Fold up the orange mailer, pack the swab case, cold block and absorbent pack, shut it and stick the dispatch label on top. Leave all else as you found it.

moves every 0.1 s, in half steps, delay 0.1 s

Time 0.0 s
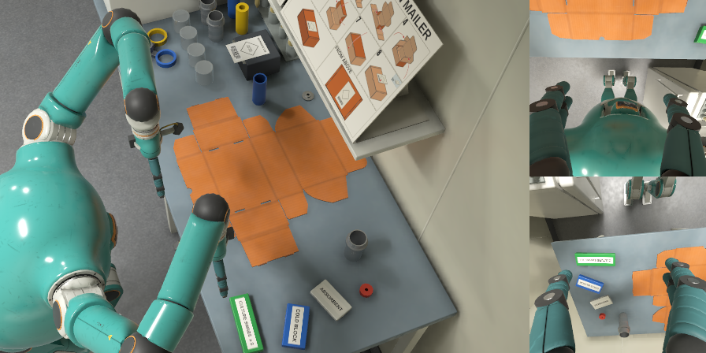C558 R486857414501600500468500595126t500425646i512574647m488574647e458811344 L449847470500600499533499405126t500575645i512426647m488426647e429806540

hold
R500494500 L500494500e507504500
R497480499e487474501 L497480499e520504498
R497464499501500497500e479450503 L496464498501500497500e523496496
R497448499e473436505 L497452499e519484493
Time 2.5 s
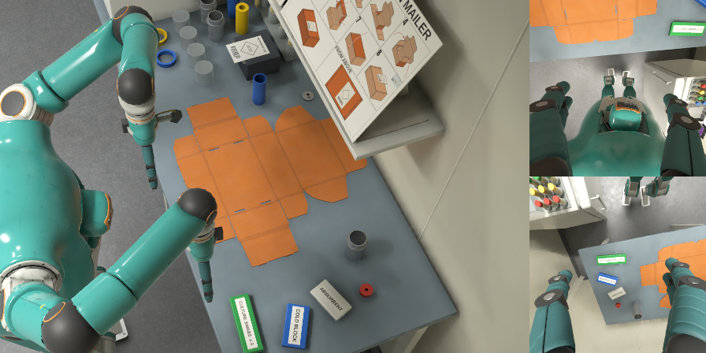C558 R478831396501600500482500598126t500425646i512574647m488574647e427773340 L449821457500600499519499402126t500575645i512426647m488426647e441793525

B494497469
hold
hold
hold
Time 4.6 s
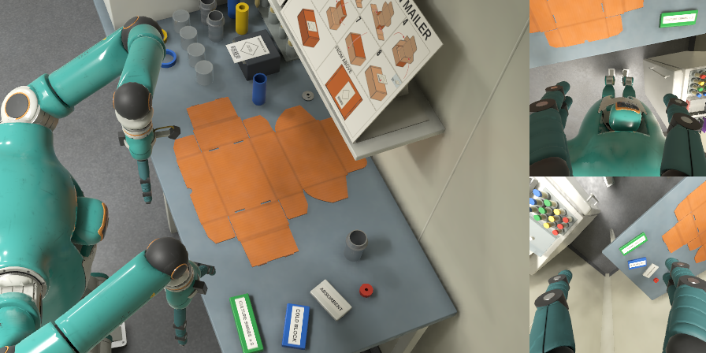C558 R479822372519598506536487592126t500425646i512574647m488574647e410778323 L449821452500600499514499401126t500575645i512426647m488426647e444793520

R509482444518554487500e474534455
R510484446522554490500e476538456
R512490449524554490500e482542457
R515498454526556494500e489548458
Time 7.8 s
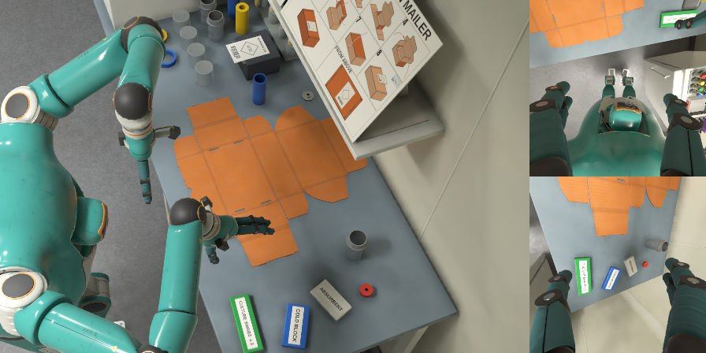C558 R502855423546587518581450531126t500425646i512574647m488574647e462815340 L449821452500600499514499401126t500575645i512426647m488426647e444793520

hold
hold
R517508518t500506500i500494500m500494500 L520520535504516500500t500494500i500506500m500506500e486498531
R533518536t500512500i500488500m500488500 L541540571510530497500t500488500i500512500m500512500e469496562
R540522548499500498500t500511500i500489500m500489500 L553550590512536497500t500488500i500512500m500512500e462498573
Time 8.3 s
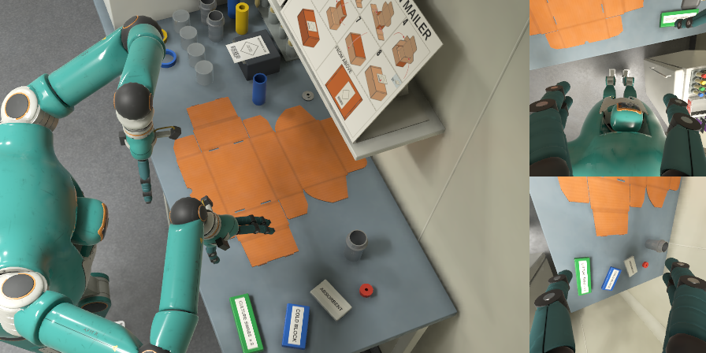C558 R504856425546587518581450531124t500429646i512570647m488570647e465816344 L452824456501600502506502400125t500571646i512430647m488430647e441792527

R538520549t500509499i500490499m500490499 L552548588512538497500t500490500i500511500m500511500e456492567
R535522544t500507500i500489500m500489500 L550548585512538497500t500493500i500511500m500511500e458496562
R537518543t500506500i500489500m500489500 L549544583511538496500t500495500i500511500m500511500e467510554
R538520545502500499500t500506500i500488500m500488500 L550548585511538496500t500495500i500511500m500511500e479532552
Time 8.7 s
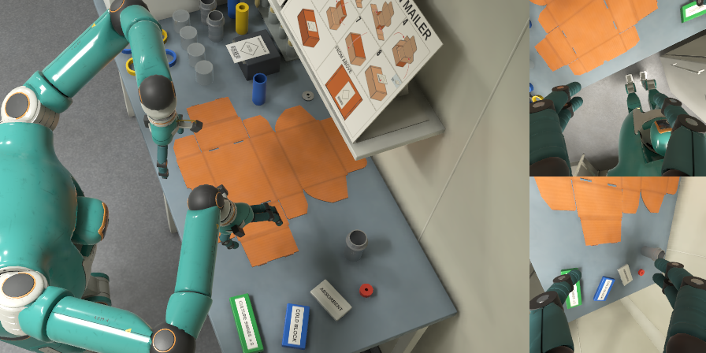C558 R512861436547587518581450531097t500441646i512555647m488555647e469819355 L463834476505599510479511403097t500559646i512445647m488445647e433792540

R539520547t500507500i500489500m500489500 L551548586511538496500t500494500i500511500m500511500e480536549
R538520545t500507500i500489500m500489500 L551548586512538497500t500492500i500511500m500511500
R537520543501500497500t500508500i500495500m500495500 L550546585511538496500t500491500i500504500m500504500
R537522543t500509500i500495500m500495500 L549548583511538496500t500491500i500505500m500505500
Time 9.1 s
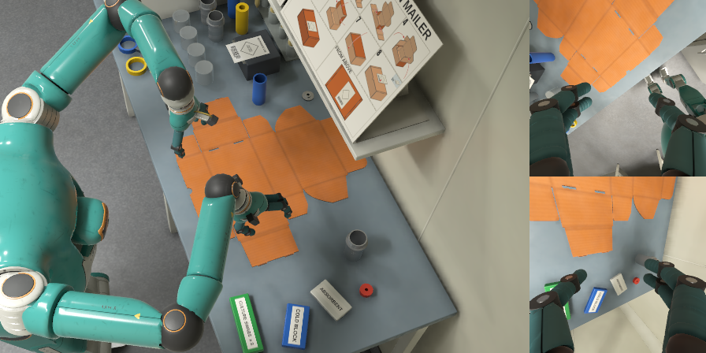C558 R520865445547587518581450531076t500449646i512542647m488542647e472822365 L474845495510598516453519414076t500551646i512458647m488458647e429800550

R538520545t500509500i500496500m500496500 L548546586511538496500t500491500i500504500m500504500
R538520545t500499500i500499500m500499500 L551548586511538496500t500497500i500500499m500500499
R538520545t500505499i500492499m500492499 L551548586511538496500t500496499i500506499m500506499
R538520545501500497500t500503500i500499500m500499500 L550548585512538497500i500502500m500502500
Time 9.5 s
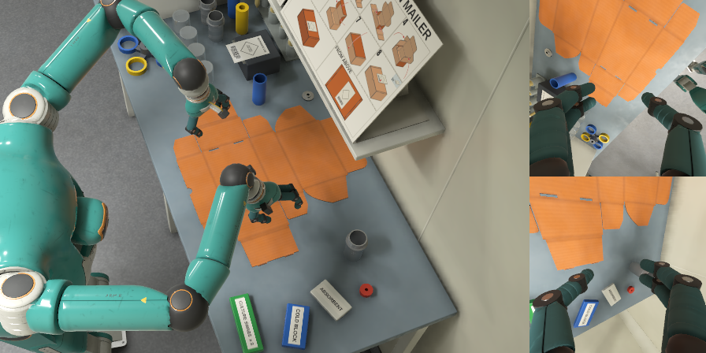C558 R529870455547586518581450531066t500455646i512539647m488539647e473825377 L484855514518596520432527432066t500543646i512461646m488461646e423808557

R538520545t500505500 L550546585513538495500t500493499i500506500m500506500
R536522542t500503500 L550548585513538495500t500483497i500512498m500512498
R533524541 L548548586511538496500t500499500i500499500m500499500
R530528536 L548548586511538496500t500504501
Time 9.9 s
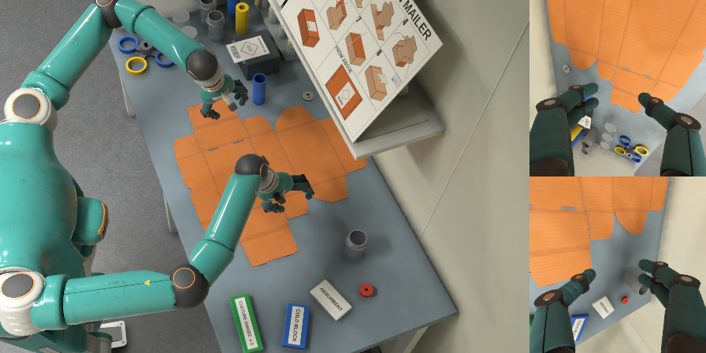C558 R536875464547586518580449531060t500461646i512537647m488537647e472829390 L495865532526594523417534456045t500531644i512470645m488470645e418813563

R528534532 L550548585511538496500
R522544522 L550550582511538496500
R517552513 L547554577511534496500i500498500m500498500
R514556508e496526516 L538570557507524496500
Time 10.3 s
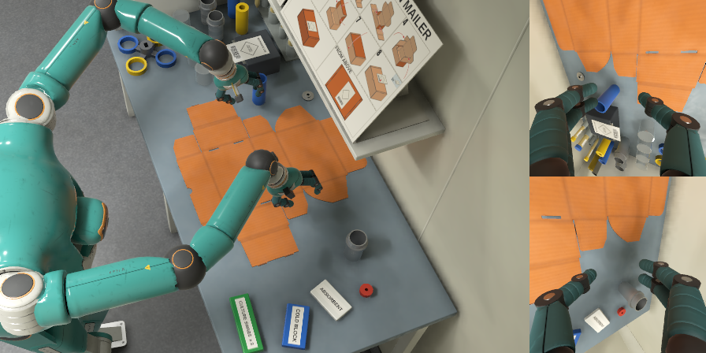C558 R542883470547586518580449531059t500461645i512538647m488538647e470834399 L505876551534591522409538484058t500538646i512463646m488463646e416819565

R511558507e493526516 L528588532503512498500
R512560505502500499500e493530516 L522602515
R509554504 L520596507
R505538501 L508566502
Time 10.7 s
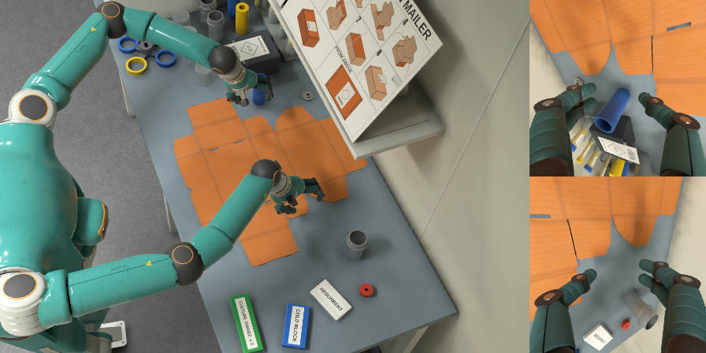C558 R544896471548586519580449531059t500461645i512538647m488538647e469840403 L511895558537591522408539492059t500538646i512462646m488462646e420828564

hold
hold
L499500498
hold
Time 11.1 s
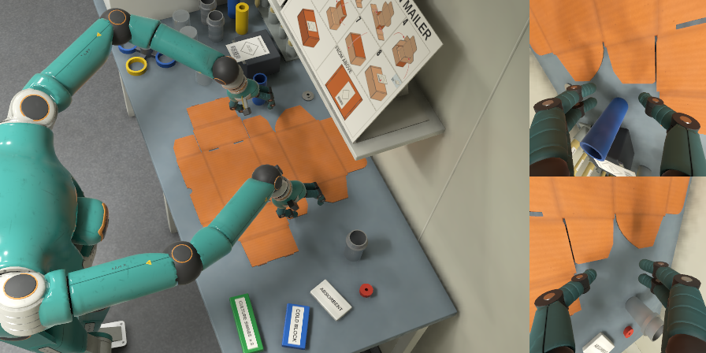C558 R545899471548586519580448531059t500461645i512538647m488538647e469841404 L512900558537590522408539492059t500538646i512462646m488462646e420830564

hold
R500520493 L500518504
R502538487 L499534510
R503540489 L500536507
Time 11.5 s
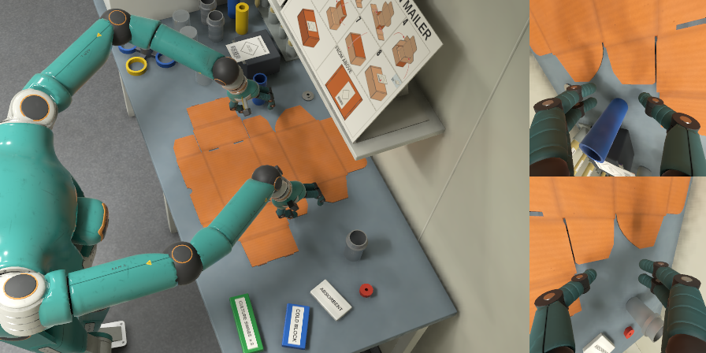C558 R545902470548586519580449531059t500461645i512538647m488538647e469843403 L512903559537590522408539492059t500538646i512462646m488462646e420831564

R503522498 L501522502499502498500
R500512500 L500512500
L498512501500500500500
Lt500503500
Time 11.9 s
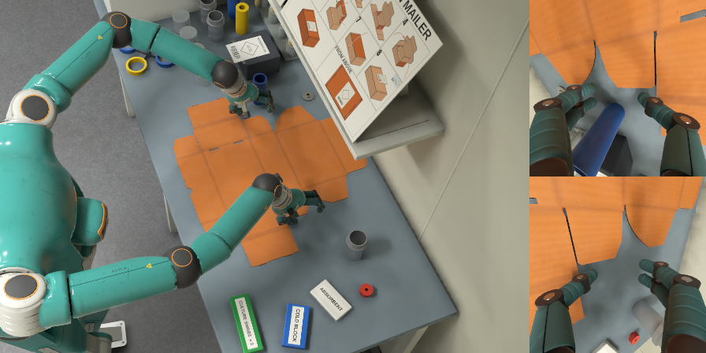C558 R545906469548586519580448531057t500464645i512538647m488538647e468845404 L511906559538590521409540493057t500536645i512462646m488462646e420832564

Rt500496501
R502504503 L502508499t500505501
R492502507t500495501 L497504490
R481500507t500494501 L491502480t500506501
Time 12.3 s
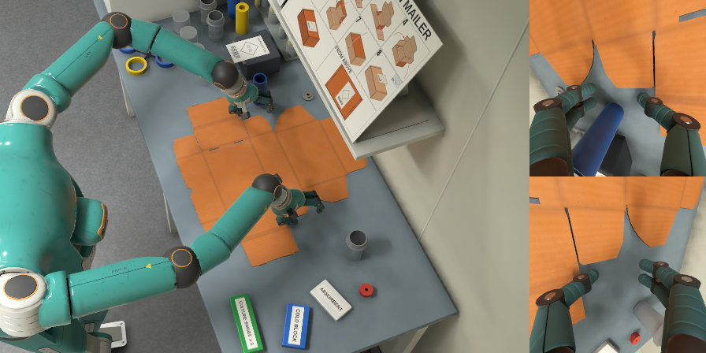C558 R545906469548586518580449531056t500464645i512538647m488538647e468845403 L511906559537590522408539493056t500536645i512462646m488462646e420832564

R471500494 L479500473496496498500t500507501
R467500475t500493501 L468500470493490495500t500507501
R465502467 L462502471491488496500t500507501
R465504465t500494501 L463502473491488496500
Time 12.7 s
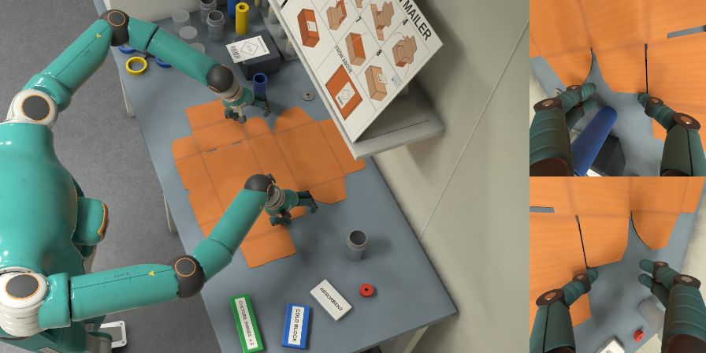C558 R539905467548585519580448531058t500462646i512538647m488538647e471844393 L507906553538590520410541487059t500538645i512462646m488462646e417831566

R465506465t500494500e507492445 L462504474491488496500t500506501e478488510
R465506465 L462504474491488496500
R464506466 L463504473491488496500
R464508466 L462506471491488496500
